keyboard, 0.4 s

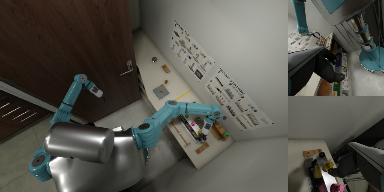R 403 1139 138, -1 100 -3, -42 -3 -91, 35, tips 15 22 124, 24 72 125, 6 72 126. L -351 1098 391, 3 100 -2, -88 3 48, 45, tips 16 -17 125, 24 -76 126, 6 -77 126. Base. Camera 2169, -2 94 34, 100 2 0

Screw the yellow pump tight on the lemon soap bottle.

R> a1 r4 s1 q39 middle 1 0 0 L> x1
